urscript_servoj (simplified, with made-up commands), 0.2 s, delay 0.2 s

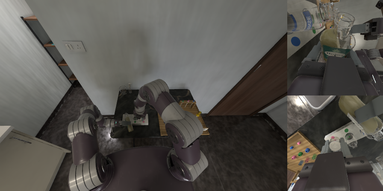R joints -26 32 34 91 0 23 -130, 408 -18 152, 1 0 -100, 40 91 1, 34. L joints 17 75 33 64 -113 -87 79, 390 77 111, -8 -99 -11, -32 -7 94, 79. Torso joints 764. Base. Head -6 49. Camera 21 -6 892, 65 -7 -75, -10 -100 0
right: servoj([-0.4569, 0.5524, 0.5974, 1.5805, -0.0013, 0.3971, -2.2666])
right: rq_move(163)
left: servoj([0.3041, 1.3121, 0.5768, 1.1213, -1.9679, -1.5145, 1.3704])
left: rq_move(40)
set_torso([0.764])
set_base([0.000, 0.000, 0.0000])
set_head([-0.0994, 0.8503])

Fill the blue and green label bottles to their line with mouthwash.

right: rq_move(255)
left: servoj([0.3030, 1.3167, 0.5679, 1.1248, -1.9698, -1.5334, 1.4217])
left: rq_move(67)
set_base([0.000, 0.000, -0.0001])
